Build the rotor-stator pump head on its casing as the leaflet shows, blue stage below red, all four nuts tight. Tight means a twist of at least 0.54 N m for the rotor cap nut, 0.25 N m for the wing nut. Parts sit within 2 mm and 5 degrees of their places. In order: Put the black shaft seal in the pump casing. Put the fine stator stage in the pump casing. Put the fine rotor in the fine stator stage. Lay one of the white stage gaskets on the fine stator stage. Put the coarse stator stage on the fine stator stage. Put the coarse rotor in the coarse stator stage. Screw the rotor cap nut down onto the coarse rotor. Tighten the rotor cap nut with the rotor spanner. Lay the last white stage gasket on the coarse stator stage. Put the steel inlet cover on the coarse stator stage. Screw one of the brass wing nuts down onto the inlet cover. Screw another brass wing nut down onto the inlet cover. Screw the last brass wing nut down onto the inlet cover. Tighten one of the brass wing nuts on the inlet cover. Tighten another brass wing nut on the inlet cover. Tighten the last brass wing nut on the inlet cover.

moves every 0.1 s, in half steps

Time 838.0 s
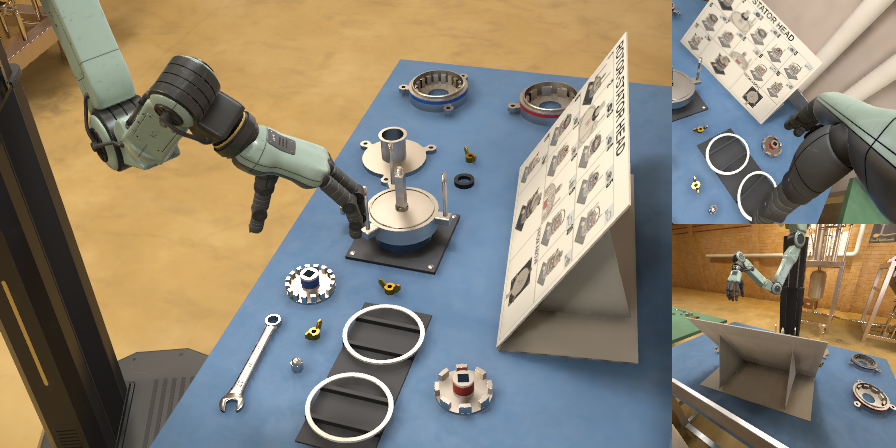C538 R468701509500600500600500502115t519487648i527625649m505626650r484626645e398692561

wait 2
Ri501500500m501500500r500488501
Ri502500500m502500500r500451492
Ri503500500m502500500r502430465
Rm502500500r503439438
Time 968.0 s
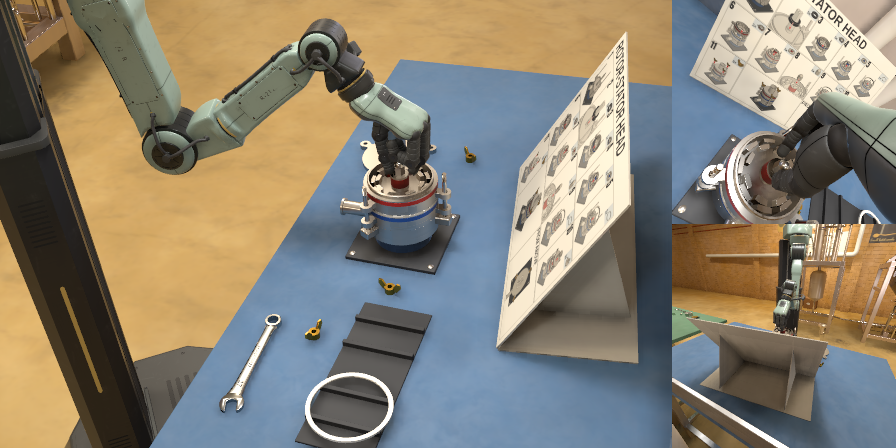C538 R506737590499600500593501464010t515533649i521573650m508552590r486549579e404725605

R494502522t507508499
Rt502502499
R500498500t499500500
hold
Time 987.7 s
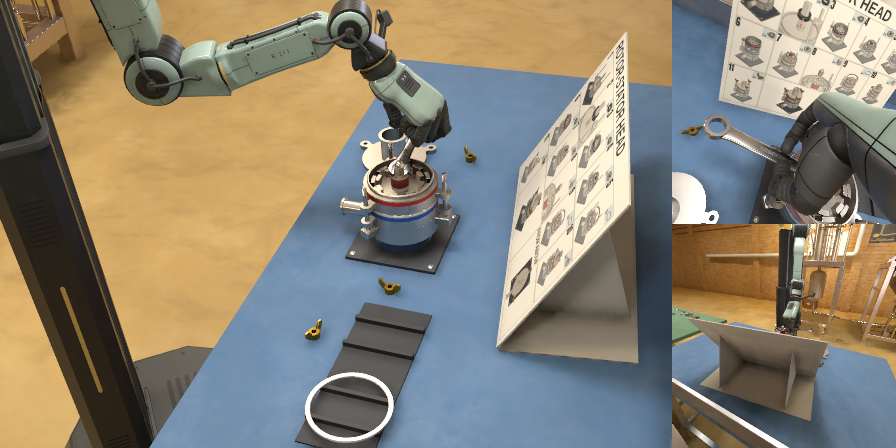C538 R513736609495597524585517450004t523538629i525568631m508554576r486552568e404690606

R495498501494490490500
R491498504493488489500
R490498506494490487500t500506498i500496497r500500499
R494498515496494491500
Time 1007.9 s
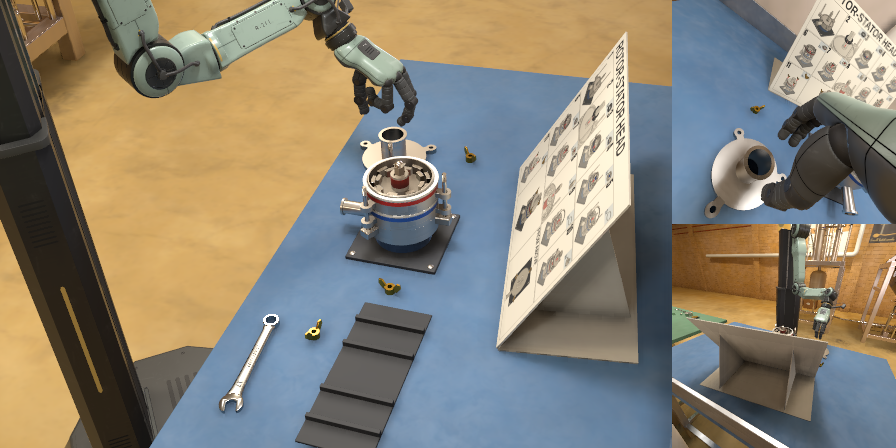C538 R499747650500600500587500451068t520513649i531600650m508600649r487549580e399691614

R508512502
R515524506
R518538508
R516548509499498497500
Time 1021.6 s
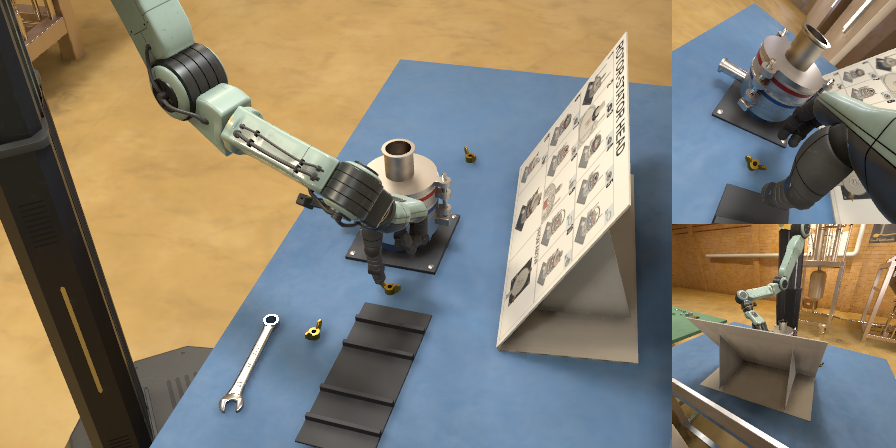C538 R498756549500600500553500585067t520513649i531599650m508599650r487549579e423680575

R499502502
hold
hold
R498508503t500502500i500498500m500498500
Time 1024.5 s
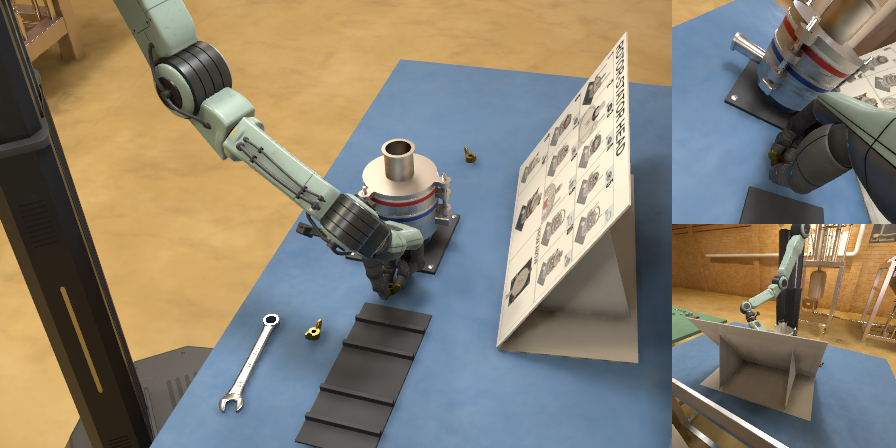C538 R496773552500600500555500584012t519538649i531569651m508570650r487549580e425679574

Rt500502499i500497499m500499499
Rt501507498i499495498m500498498r500500499
Rt501513497i499493498m500497498r500500496
Rt502516496i498492498m499495498
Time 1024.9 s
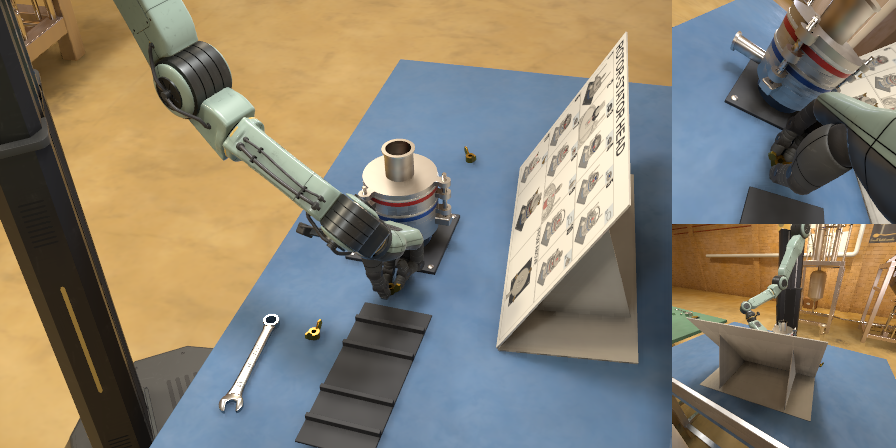C538 R496773552500600500555500584010t519539649i531568650m508569649r487549578e425679574

Rr500500496
Ri498492497m499494498r500500497
Rr500500497
Rr500500497
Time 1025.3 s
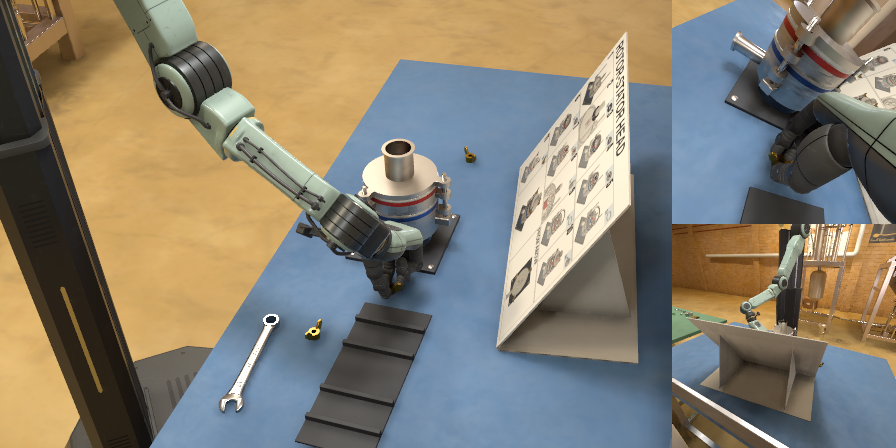C538 R496773552500600500554500584009t518540649i531567650m507569650r487549574e425679574

Rr500501497
R500500500
R500488500r500501497
R504472500500502500500
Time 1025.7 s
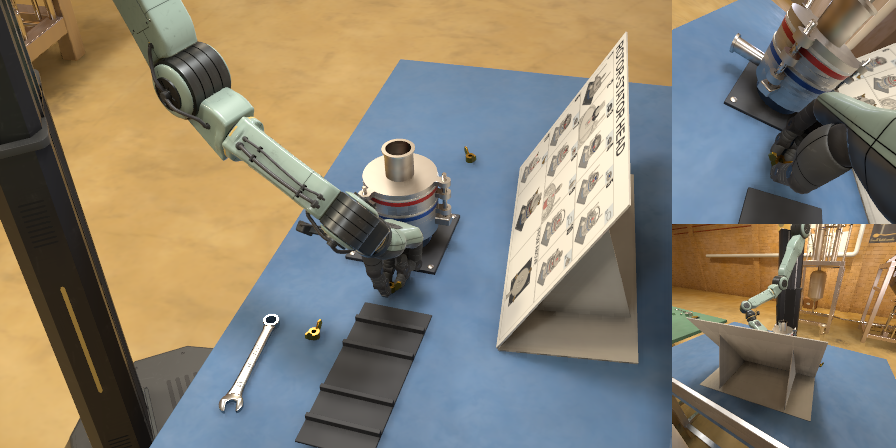C538 R496772552500600500555500584009t518540649i531567650m507569650r487550570e424679575

R521458500500510500500t503514496r500501497
R542450499500518500500
R566450499500526500500
R585452501500532500500r500501499
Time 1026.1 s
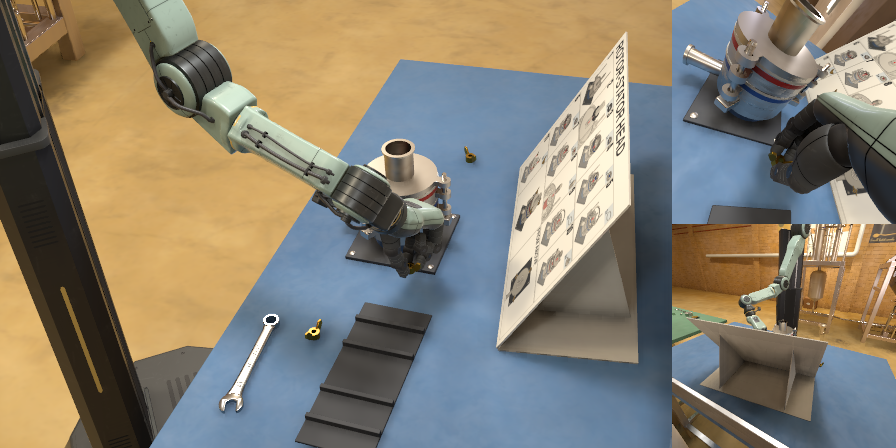C538 R507761552500600500567500574009t518540649i531567650m507569650r487551568e425680577

R591452502500534500500
R592450505500534500500
R587448509500534500500
R584444515499532497500
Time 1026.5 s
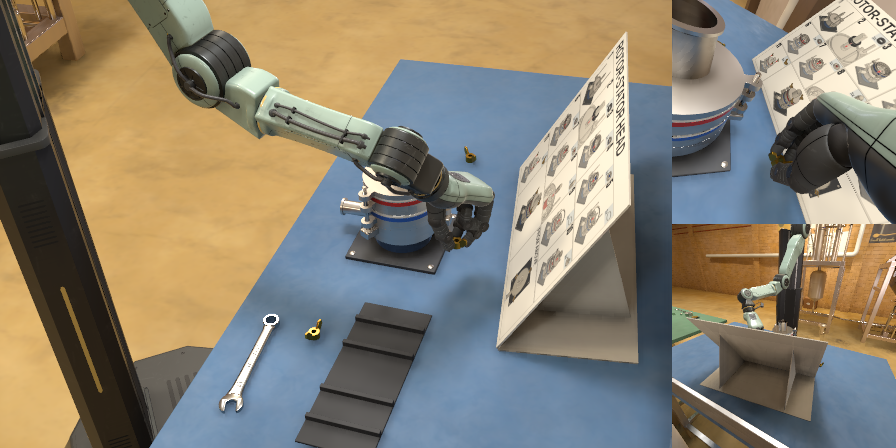C538 R527750554499600500584501554009t518540649i531567650m507569650r487552567e432677578

R578440520499520497500
R572434528499508497500
R553430540
R531428553
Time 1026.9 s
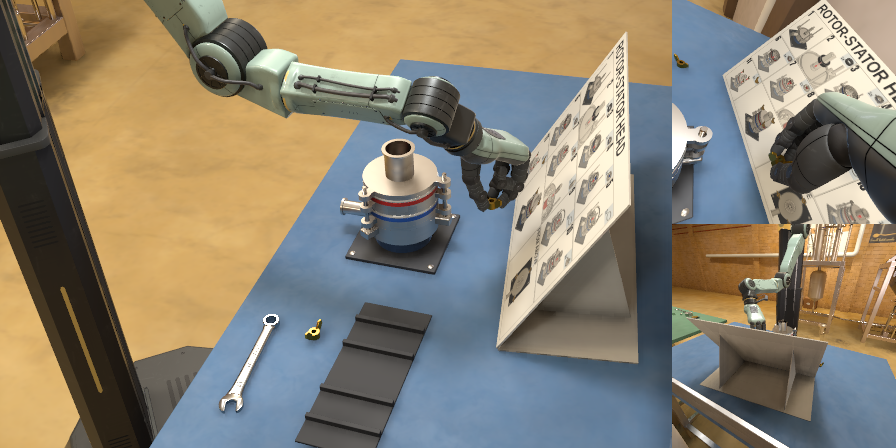C538 R541735562500600500588500548009t518540649i531567650m507569650r487552567e440673580

R499438557
R467450560t504513496
R444466560t504514496i498492497
R429482558
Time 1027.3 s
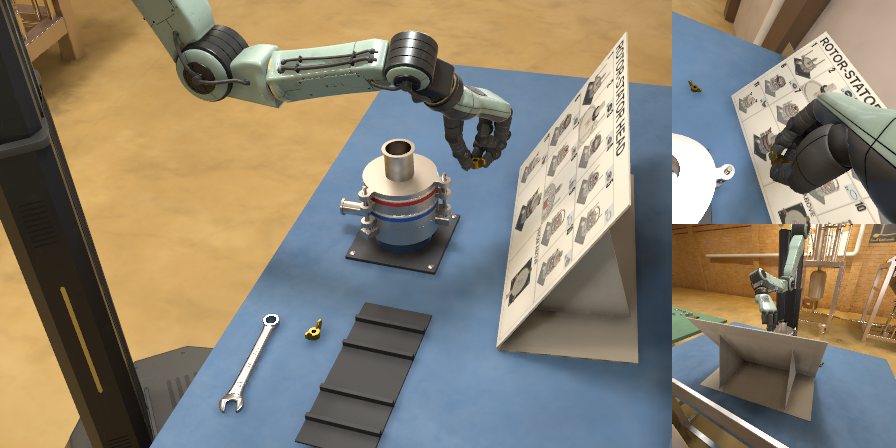C538 R533725575501600499588500548009t519540649i531568650m507568650r487552567e432679588

R431504547
R444524532i498491497
R466534519
R487534506t503513496
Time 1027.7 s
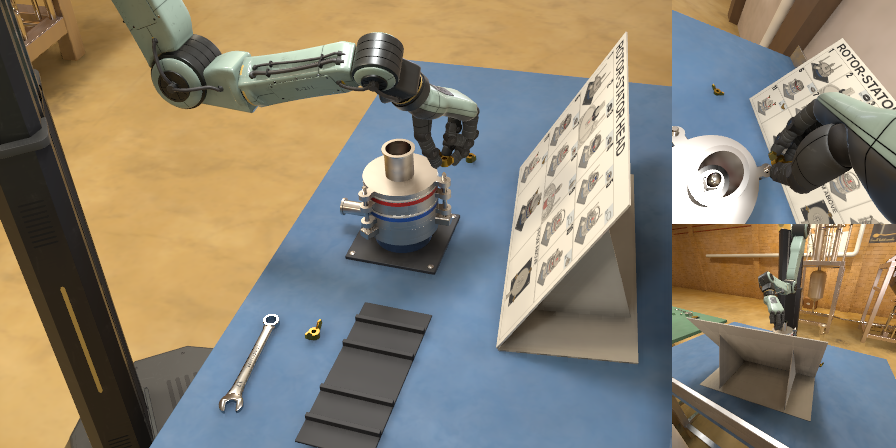C538 R523729581501600500588500548009t519540649i531568651m507568650r487552567e420686594

R497522501t502511497i498492497m500495498
R500510500t502510497i498493497m501496498
hold
Ri499493498
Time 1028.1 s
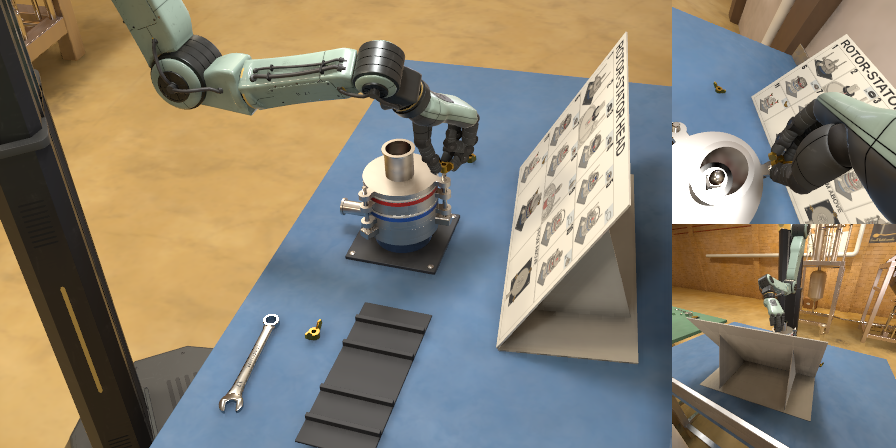C538 R523731581500600500588500548009t519540649i531568650m509568650r487552567e419686594

hold
hold
R499502497
R499504497
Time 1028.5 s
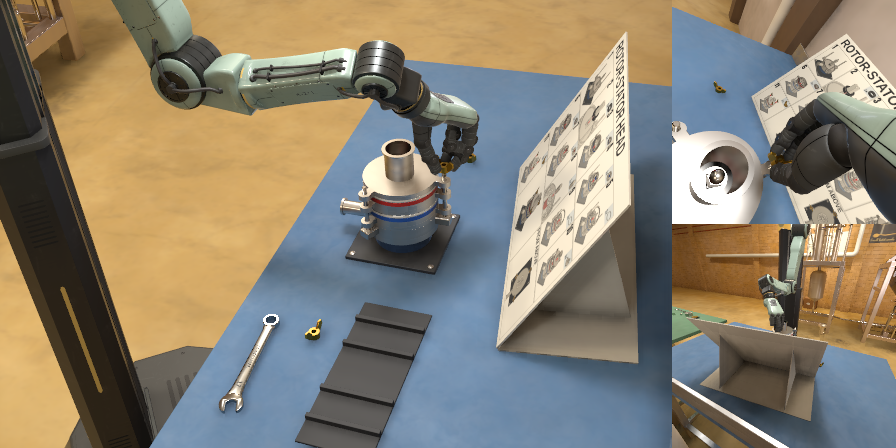C538 R523732581500600500588500548009t519540649i531567651m509569650r487552567e419686594

R499504497t503512497i498493497
R499506497m499495498
R500508500
R500510500
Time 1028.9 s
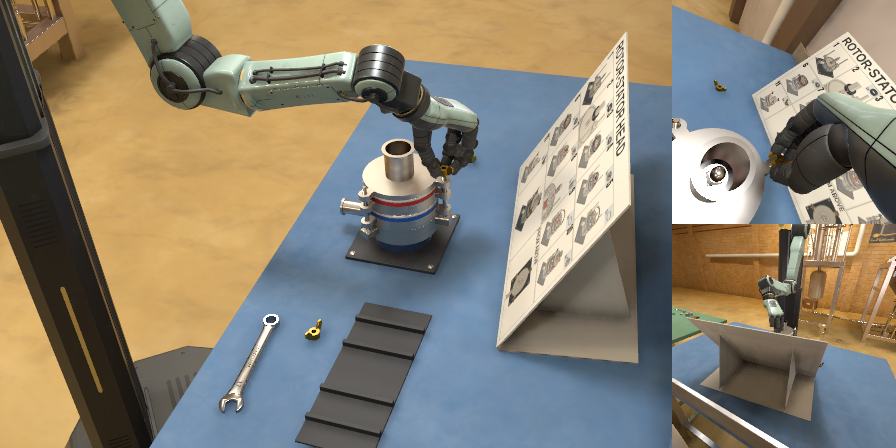C538 R523733581500600500588500548009t519540649i531568650m508568650r487552567e419686594

R500510500t503513497
R500510500
R500510500
R500508500
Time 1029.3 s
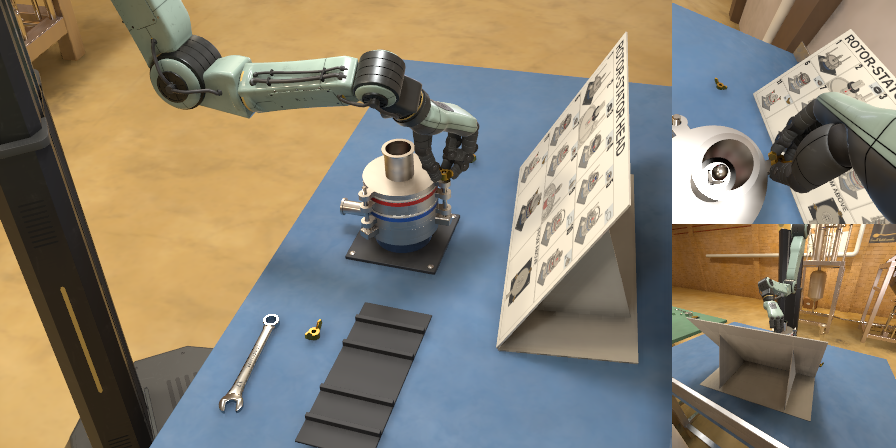C538 R523735581500600500588500548009t519540649i531568650m508568650r487552567e419686594

Rt503514496i498491497
Rm500495498
hold
R500500500
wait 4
R500502500t501507498i499496499m500497499
R500504500t500499500i500499500m500499500
Ri500501500m500501500
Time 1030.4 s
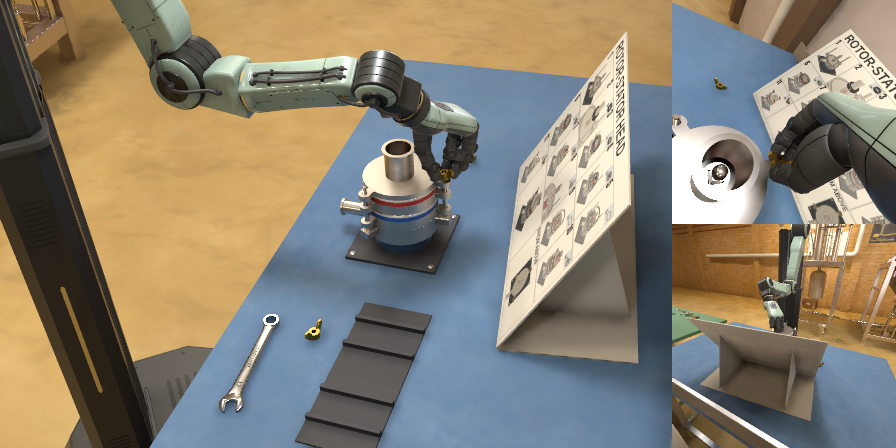C538 R523735581500600500588500548011t519539649i532568651m508569650r487552567e419686594

R500504500
Rt501500500i500501500m500502500
Rt500499500i500501500m500502500
Rt500495500i500505500m500506500r500500501
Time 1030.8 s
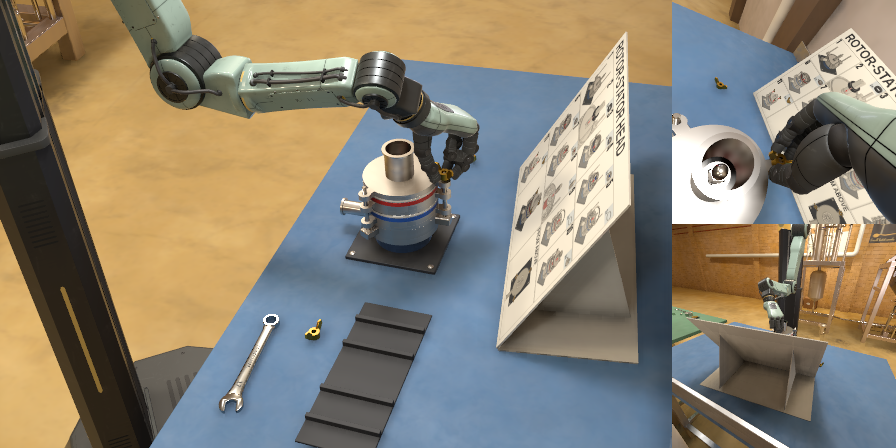C538 R523736581500600500588500548014t520538649i532570651m508571650r487552567e419686594

Rt500492499i500512499m500509500r500498505
Rt500491499i499513499m500510500r500497508
Rt500491499i499512499m500511500r500497508
Rt500491500i499509500m500510500r500499507
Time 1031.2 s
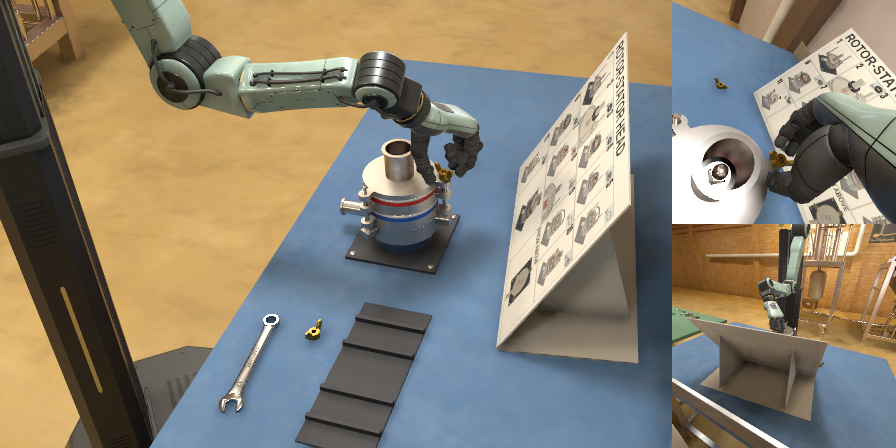C538 R523736581500600500588500548037t519527648i531584650m508583650r487548576e419686594

Rt500495500
Rr500500503
R500500500
hold
R502500501
R502498504
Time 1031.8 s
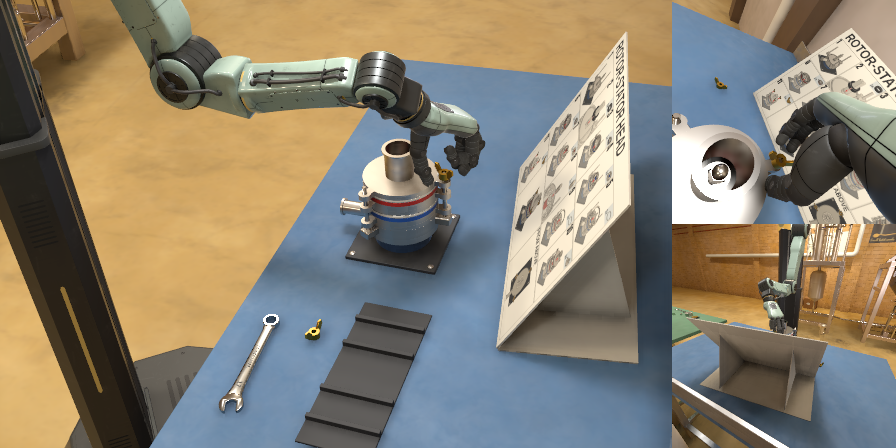C538 R523736581500600500588500548046t519524648i530588650m508588650r487548580e419686594

R503498506
R505498507
R507498509
R507496509
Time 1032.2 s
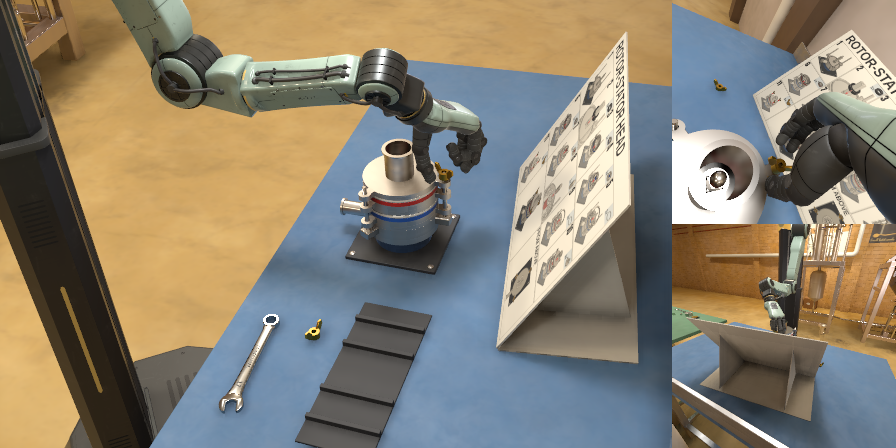C538 R524735582500600500588500548046t519524648i530588650m508588650r487548580e420686594

R506496510
R507498516
R505500526
R510500531
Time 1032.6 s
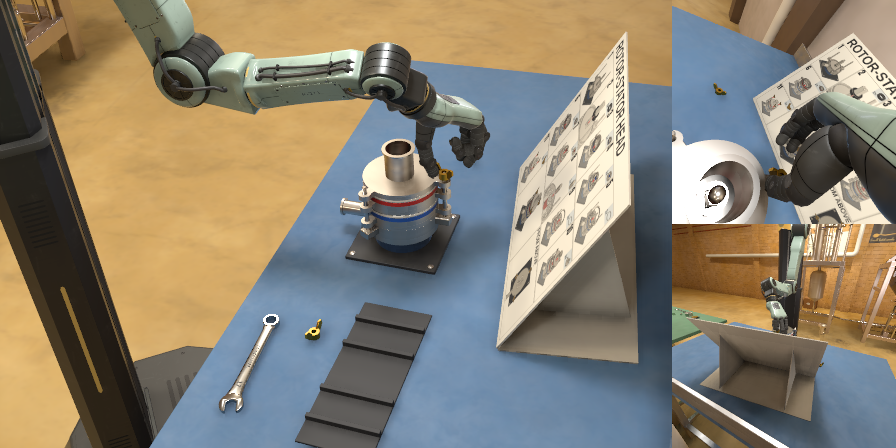C538 R525735586500600500588500548046t519523648i530588650m508588650r487548580e420686595

R521500528
R531500518t501503500
R536500505
R536498491t501506500
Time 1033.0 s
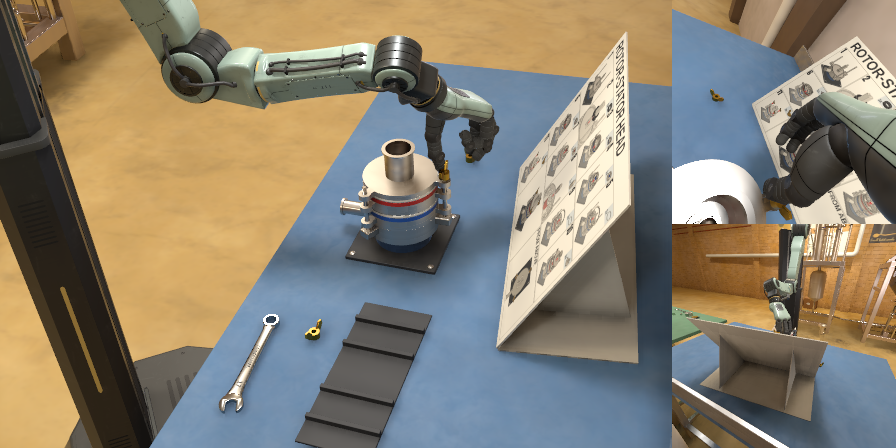C538 R531735590500600500588500548050t520520649i530588650m508588650r487548580e425684595

R529498478
R516498468t498506500
R503500463t496504500
R491502464500500500500
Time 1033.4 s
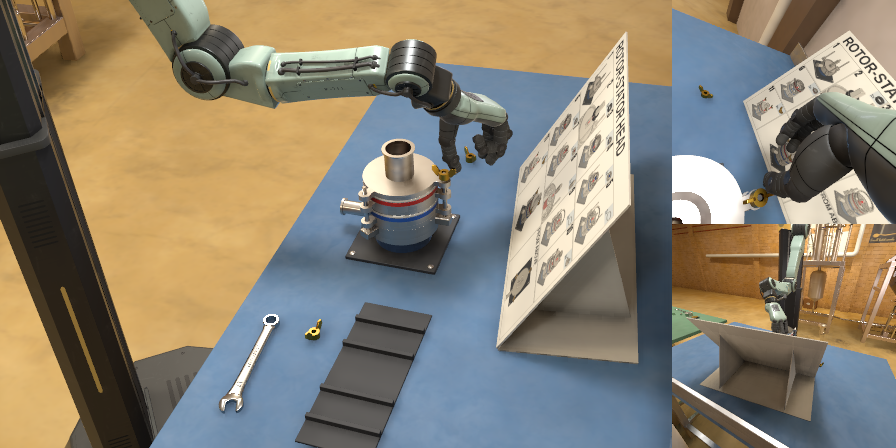C538 R535735585500600500588500548041t523528649i530588650m508588650r487548580e429682593

R478502471t494498500
R467502481t495495500
R462502494t496493500
R463502508t499492500
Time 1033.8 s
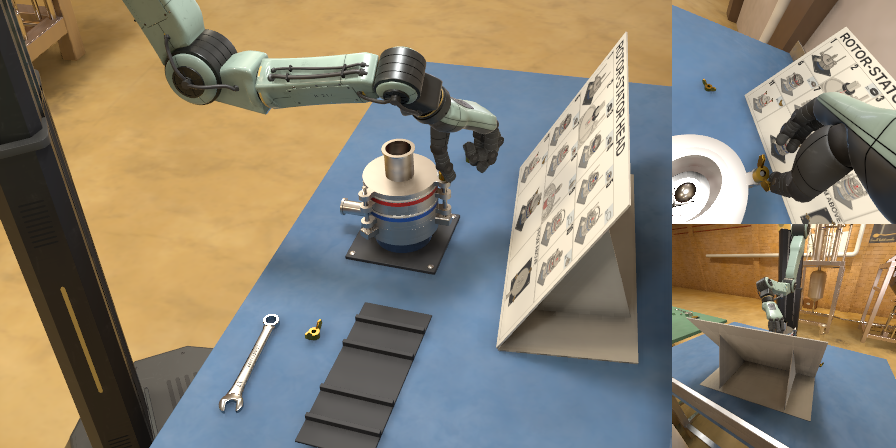C538 R530735580500600500588500548040t516529648i530588650m508588650r487548580e425683592

R469502521t501492500
R482502531t503494500
R495502536t505496500
R509500536t506499501
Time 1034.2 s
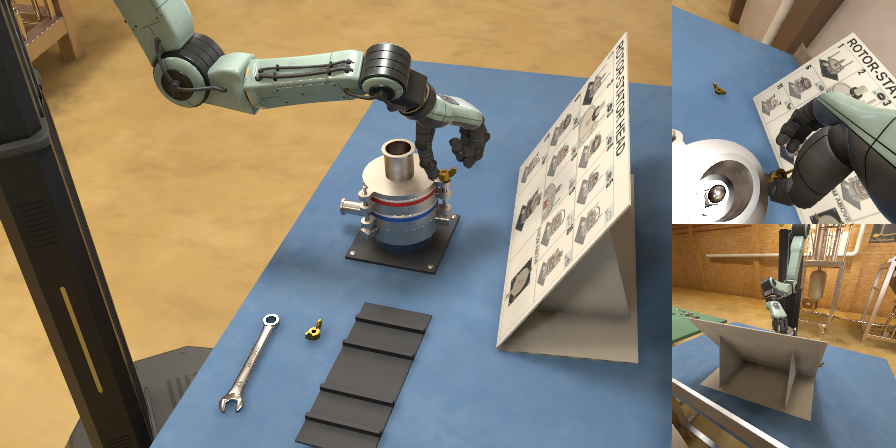C538 R525735586500600500588500548050t515520648i530588650m508588650r487548580e420686595

R522500529t507501501
R531500518t506504501
R535500504t504507500
R534500490t502508500
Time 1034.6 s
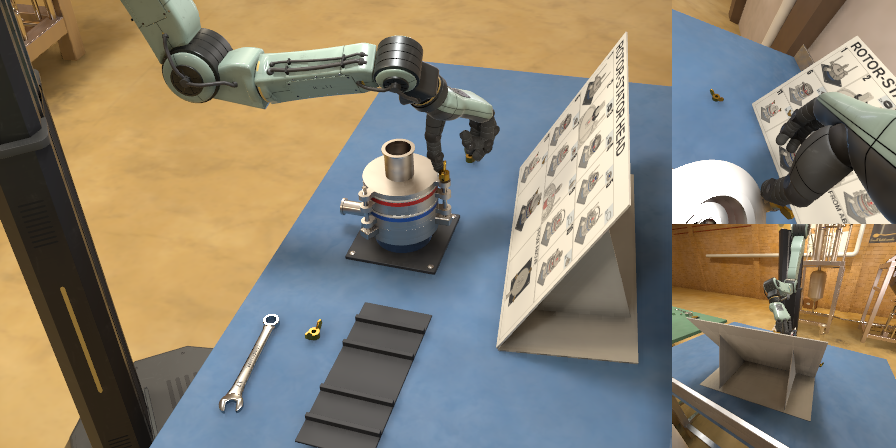C538 R531735590499600500588500548052t522517649i530588650m508588650r487548580e425684595

R528500477t499509499
R516498468t497508499
R505498464t495506499
R491500464t494504499
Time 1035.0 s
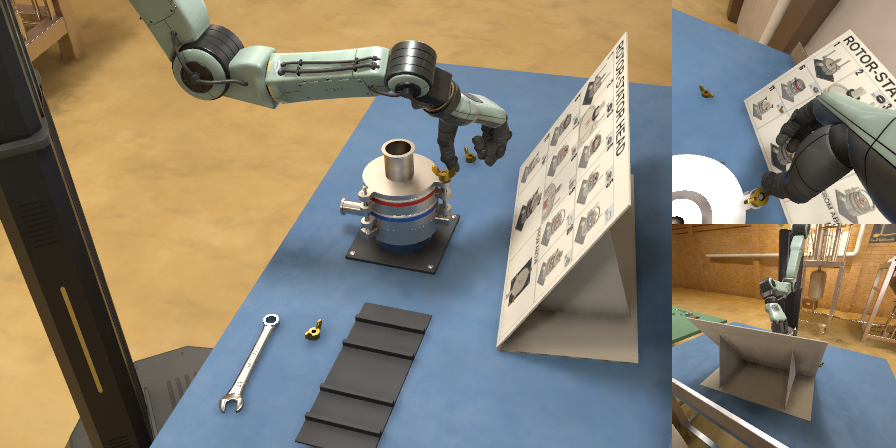C538 R535735585500600500588500548042t525527648i530588650m508588650r487548580e429682593

R479500469t493501500
R468502479t493497500
R461504496t495494501
R462502510t497491501
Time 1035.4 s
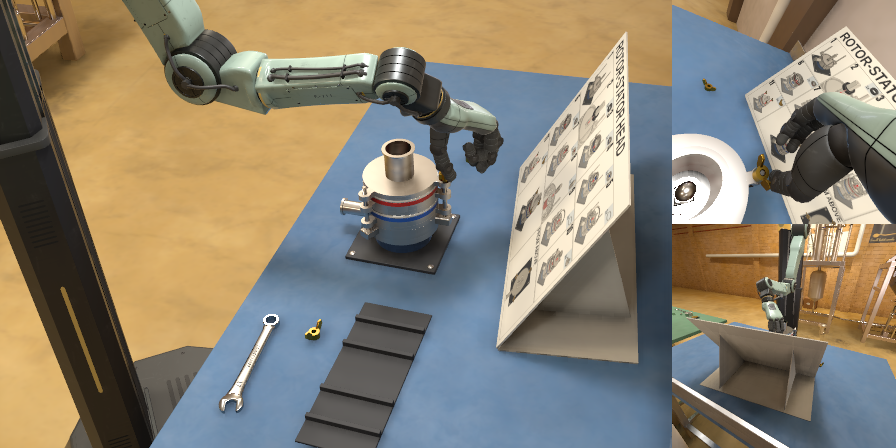C538 R529735580500600500588500548038t517531647i530588650m508588650r487548580e425683592

R470502524t500490501
R481502533t503492501
R495504536t505494501
R509502536t506498501
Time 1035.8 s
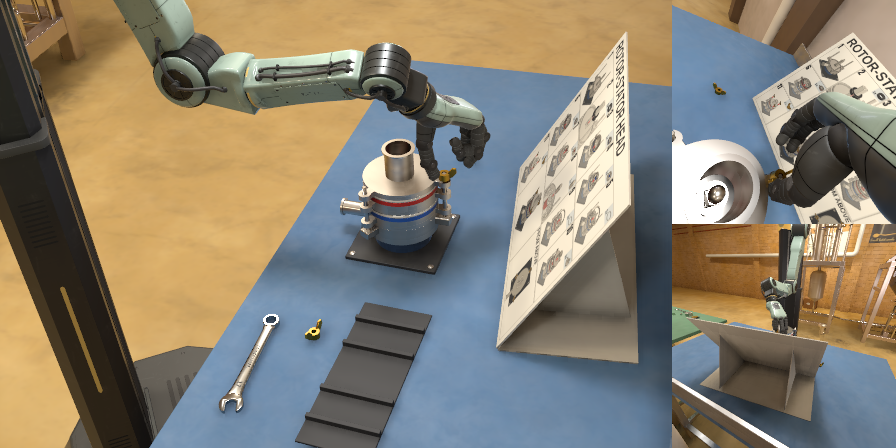C538 R526735586500600500588500548050t514519649i530588650m508588650r487548580e420685595

R521502528t507501500
R529500517t506504500
R536500505t505507500
R534500490t503509500
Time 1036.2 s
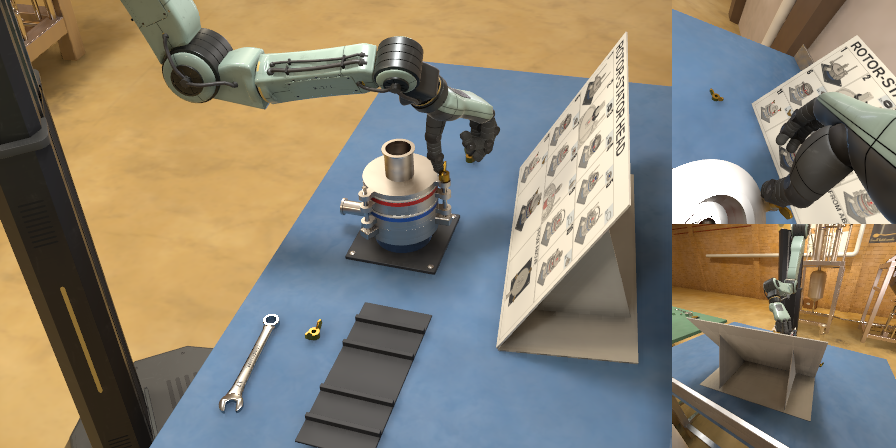C538 R531735590500600500588500548053t522516649i530588650m508588650r487548580e425684595

R528500477t500510499
R516498468t496509499
R503498463t495506499
R488500465t493503499
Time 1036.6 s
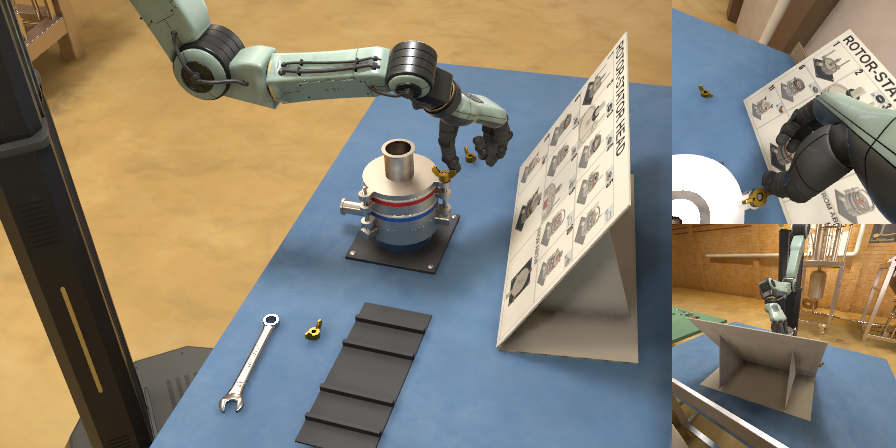C538 R535735584500600500588500548041t525528648i530588650m508588650r487548580e429682592

R475502471t493499500
R466502483t494496500
R461504496t496493501
R463504511t498491501
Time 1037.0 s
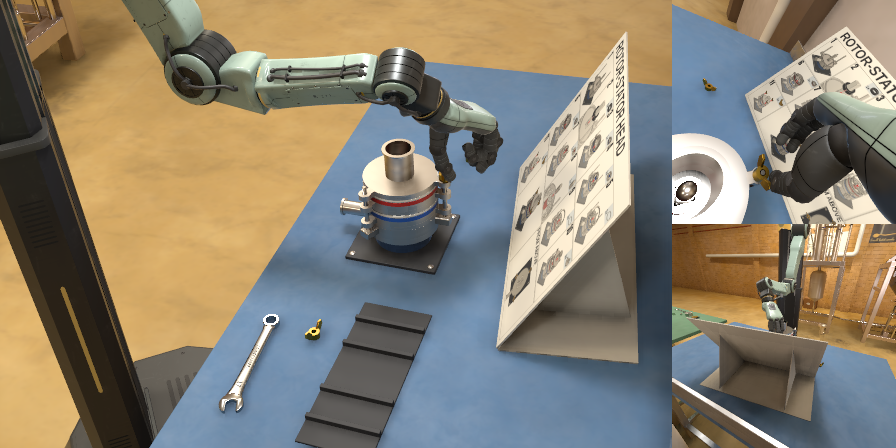C538 R529735580500600500588500548039t517531647i530588650m508588650r487548580e425684592

R470502524t500491501
R483502534t503493501
R497502537t505495501
R510502534t506498501
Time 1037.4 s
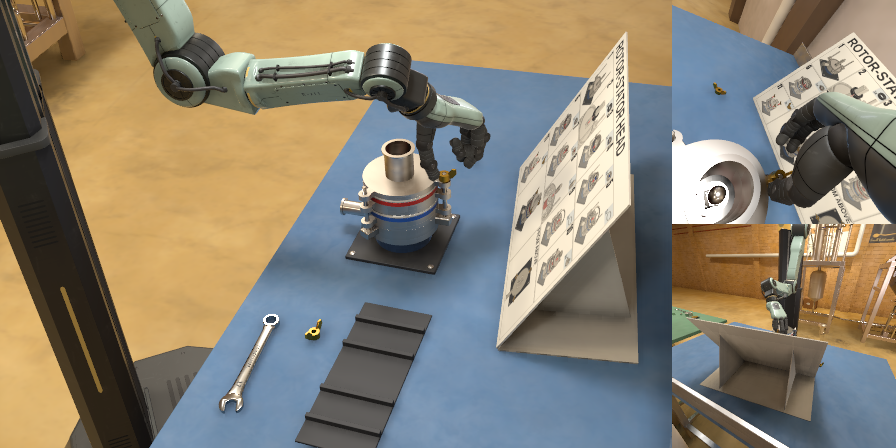C538 R526735586500600500588500548050t514519649i530588650m508588650r487548580e420685595

R521502528t507501500
R529500517t506504500
R537498503t504507500
R535498488t502508500
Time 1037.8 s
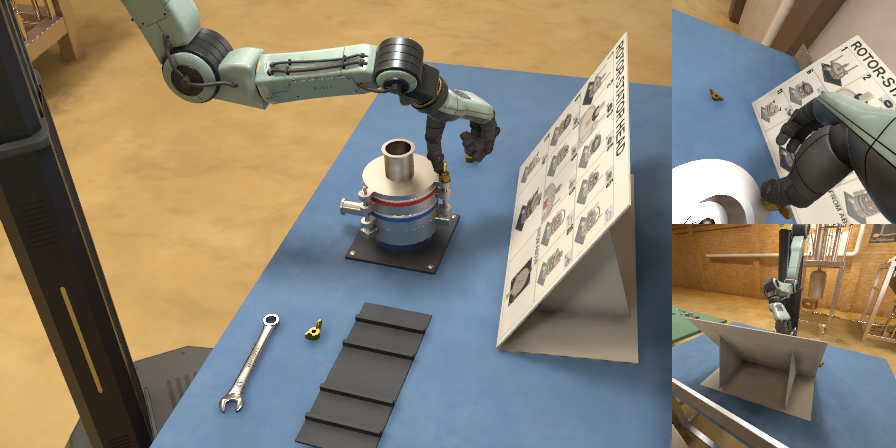C538 R531735590499600500588500548053t523516649i530588650m508588650r487548580e425684595

R526500476t499509499
R515500467t496508499
R502500464t494506499
R488500465t493504499
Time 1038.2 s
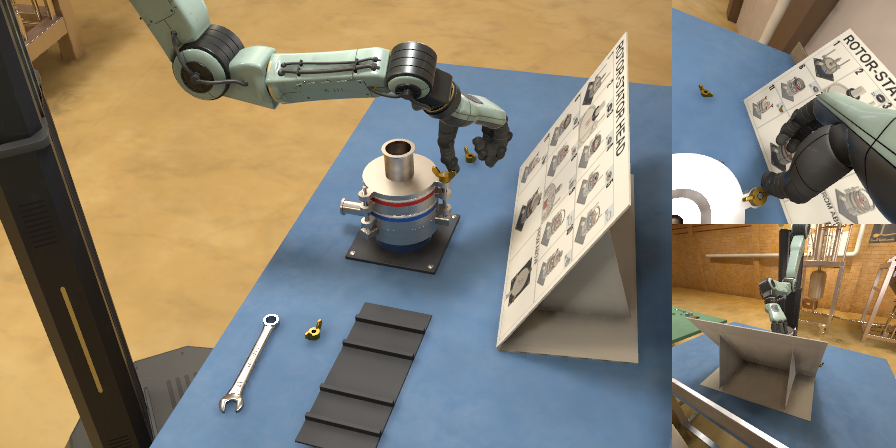C538 R535735584500600500588500548043t526527648i530588650m508588650r487548580e429682592

R475500471t492501500
R466502483t493497500
R463504497t495494501
R463504511t497492501
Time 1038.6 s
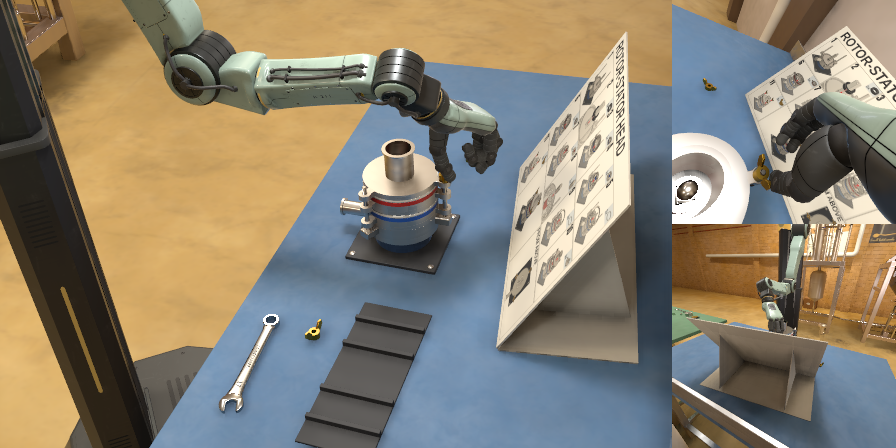C538 R529735580500600500588500548038t516531647i530588650m508588650r487548580e425684592

R470502524t500491501
R483502534t503492501
R497502537t505494501
R512502535t507497501
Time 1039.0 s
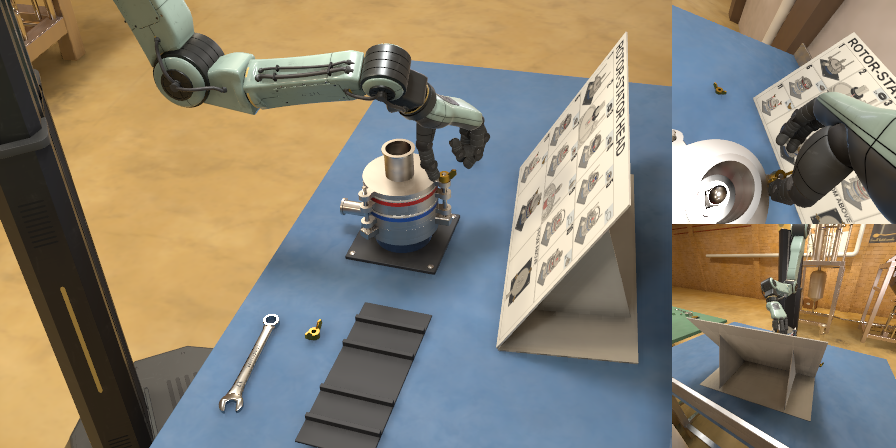C538 R525735586500600500588500548050t513520649i530588650m508588650r487548580e420686595

R523502528t508501500
R532500516t507504500
R536500502t505507500
R531498495t503510500
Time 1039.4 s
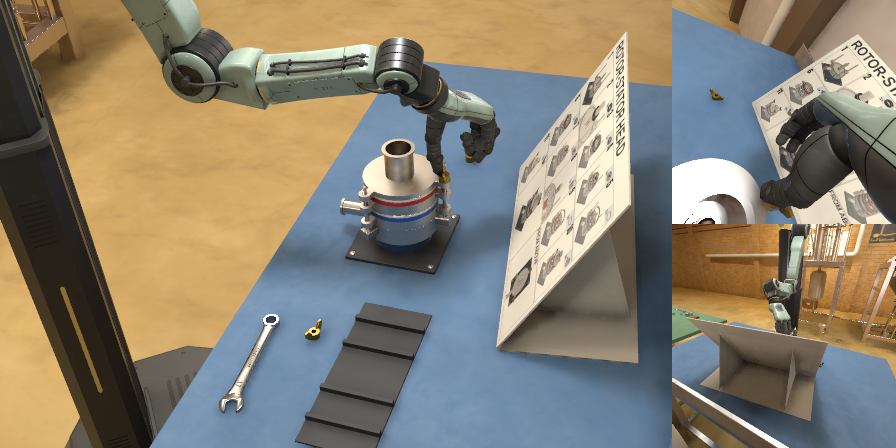C538 R531736589499600500588501548056t523514649i530588650m508588650r487548580e425684595

R518498497t499513499
Rt496516499
Rt494518498
Rt493519498
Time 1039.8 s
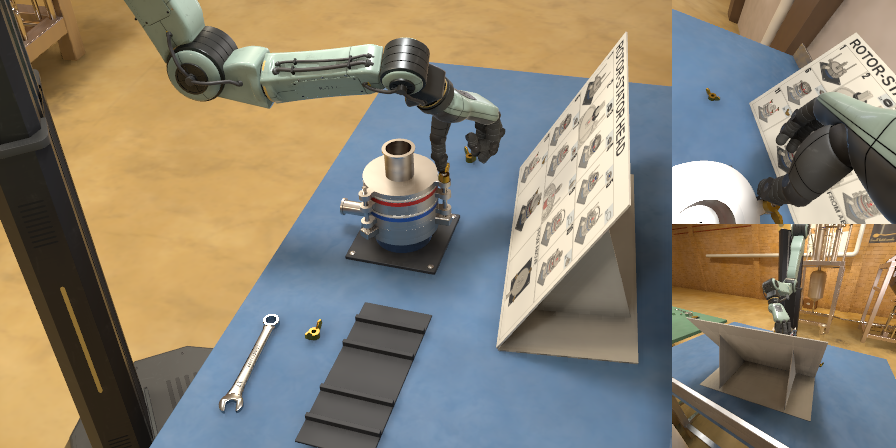C538 R532736589499600500588501548052t526517649i530588650m508588650r487548580e427683595

R502498501t493504499i500498500m500497500
R487496506t494498499i500496500m500495500
R475496506t496495500i500496500
R472498500i500496500m500495500
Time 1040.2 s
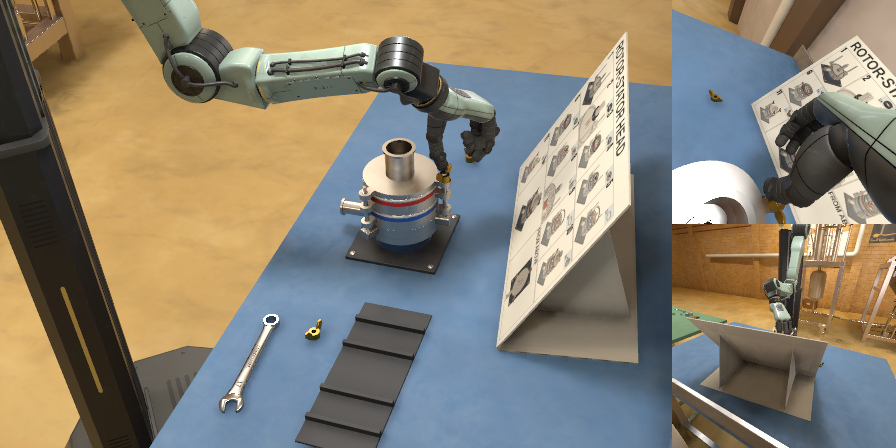C538 R530735590500600500588500548046t520519648i530585650m508584650r487548580e423685596

R477490496i500496500m500495500
R490464497i500496500
R503456515500502500500t500505500i500499500m500499500
R515474553t501517498i500495499m500495498r500501498
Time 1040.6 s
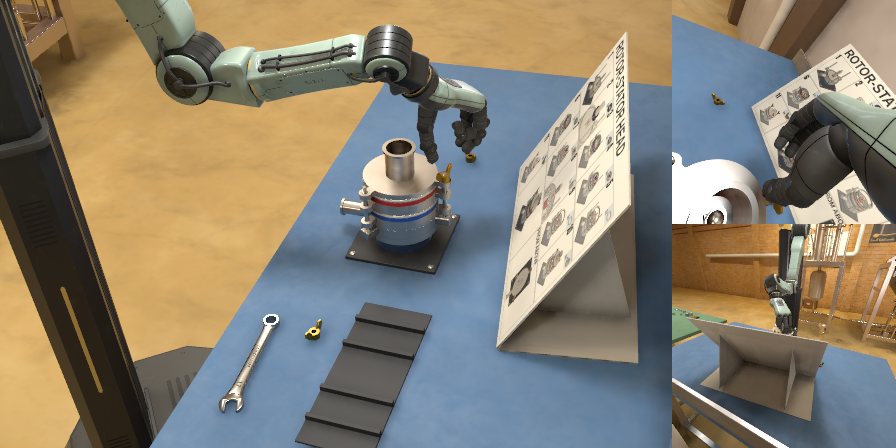C538 R527729591501600500588499547043t520518649i530581650m508580650r487548580e421685597

R522502585499504502500t500504500i500498500m500499500r500501500
R526522599499506502500t500503500
R526536599500504500500t499501501m500502501r500499501
R525544596501504498500t500505500
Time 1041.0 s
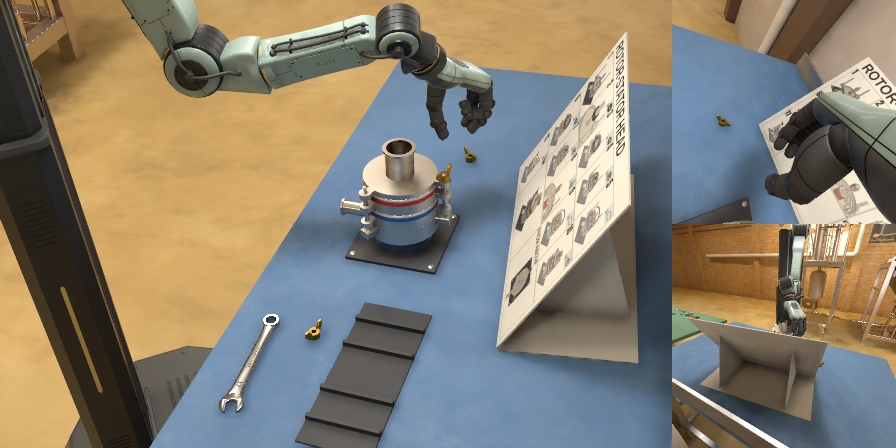C538 R532733611499600499590501545034t520526649i530579650m508578650r487549580e423685603

R523548592501504498500t500506500
R523550588501504498500t500509498i500496499m500497499r500500499
R524554586501506498500t501520495i499491498m499491497r500500497
R521560582501506498500t500501500i500501500m500501500r500501500
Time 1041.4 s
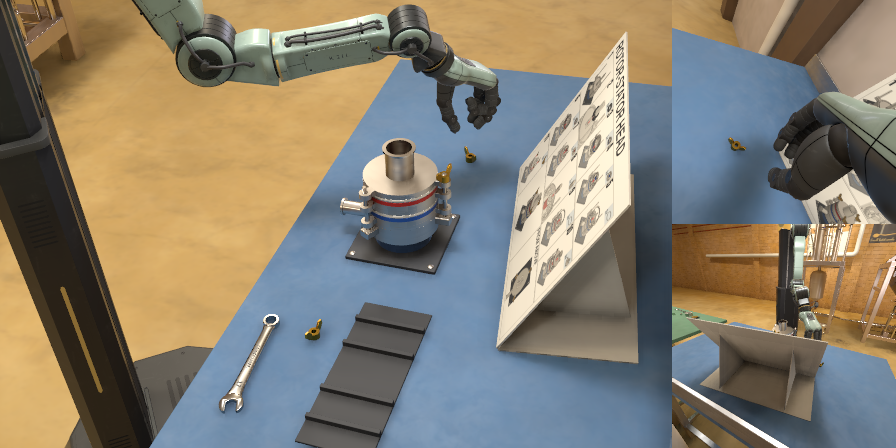C538 R538744631499600500591501541019t520538647i530575649m508576649r487548578e427684609

R518560568r500500501
R511552544501502498500
R506536522m500502501
R502518508502502497500
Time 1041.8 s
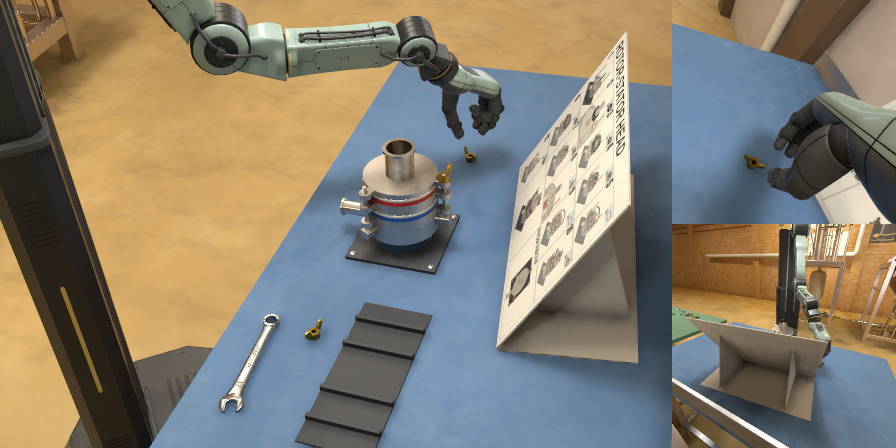C538 R540755642499600500592501540027t520533648i530579650m508579650r487548579e432681613

hold
hold
hold
hold
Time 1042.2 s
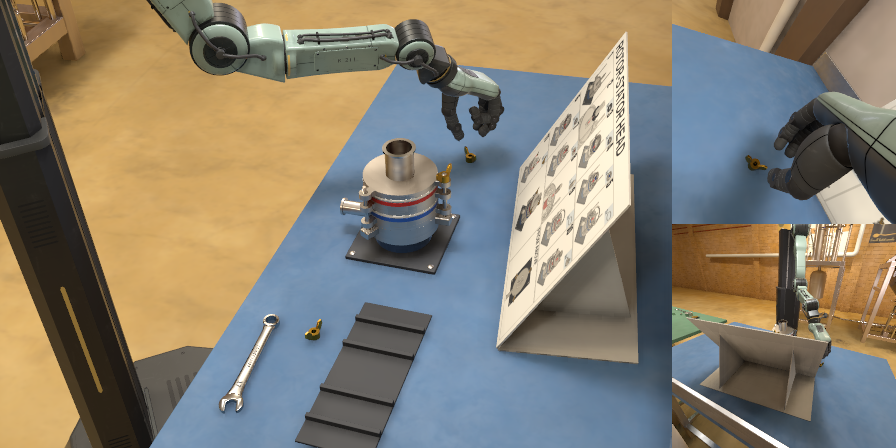C538 R540756642500600500592500539027t520533648i530579650m508579650r487548579e431682613

hold
R501500498
R501502498
hold
hold
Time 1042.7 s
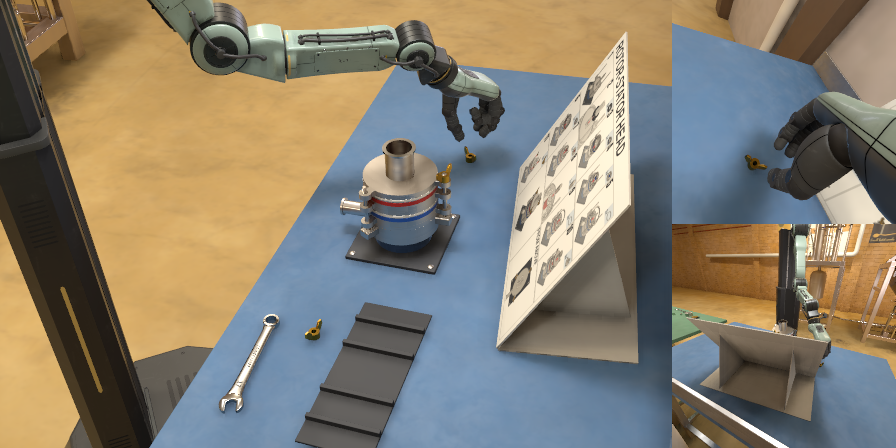C538 R541756642500600500592500539027t520533648i530579650m508579650r487548579e431682613

R500510507
R501524514
R502540520
R503548523498500499500
